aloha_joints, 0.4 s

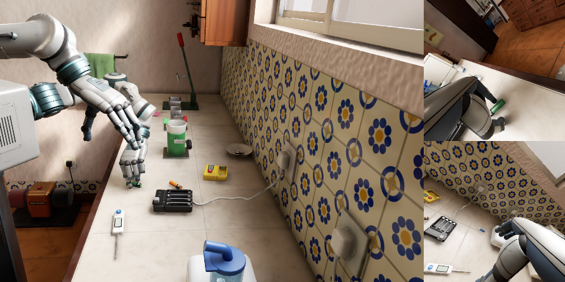R joints 142 20 60 79 99 71 -168, 590 0 271, 0 0 -100, 94 35 0, 93, tips 15 -10 122, 21 103 119, 4 105 123, -13 105 119, -28 101 98. L joints 122 87 57 124 -52 -63 -31, 442 215 16, 16 3 -99, -25 97 -1, 16, tips 15 -23 122, 15 -71 123, 6 -37 87, -8 -31 78, -18 -32 71. Torso joints 679. Camera 1059 -454 538, -42 82 -39, 88 48 5
[2.124, 1.511, 0.990, 2.170, -0.908, -1.101, -0.545, 0.17, 0.015, -0.023, 0.122, 0.015, -0.071, 0.123, 0.006, -0.037, 0.087, -0.008, -0.031, 0.078, -0.018, -0.032, 0.071, 2.472, 0.352, 1.045, 1.387, 1.735, 1.247, -2.936, 1.00, 0.015, -0.010, 0.122, 0.021, 0.103, 0.119, 0.004, 0.105, 0.123, -0.013, 0.105, 0.119, -0.028, 0.101, 0.098, 0.679]

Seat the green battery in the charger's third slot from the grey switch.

[2.124, 1.512, 0.990, 2.170, -0.907, -1.099, -0.547, 0.05, 0.015, -0.029, 0.122, 0.016, -0.062, 0.122, 0.006, -0.037, 0.086, -0.009, -0.032, 0.078, -0.018, -0.033, 0.070, 2.472, 0.352, 1.045, 1.387, 1.735, 1.247, -2.936, 1.00, 0.015, -0.010, 0.122, 0.021, 0.103, 0.119, 0.004, 0.105, 0.123, -0.013, 0.105, 0.119, -0.028, 0.101, 0.098, 0.679]
